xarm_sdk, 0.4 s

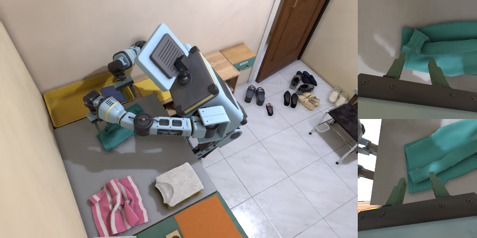R 434 -156 448, -25 65 -71, 93 36 0, 50. L 622 18 438, -8 23 -97, -93 -36 -1, 50. Base. Camera 500 1001 1754, -19 -57 -80, -96 27 4
right.set_servo_cartesian([434.0, -156.5, 447.7, -179.6, -44.4, 110.6])
right.set_gripper_position(390)
left.set_servo_cartesian([621.9, 17.8, 437.6, -179.6, 13.9, -68.7])
left.set_gripper_position(385)
base.move(0.0, 0.0, 0.0)

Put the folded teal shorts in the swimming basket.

right.set_servo_cartesian([435.9, -159.0, 459.9, -179.9, -39.8, 110.8])
left.set_servo_cartesian([621.9, 15.8, 447.7, -179.6, 12.2, -68.9])
base.move(0.0, -0.1, 0.0)
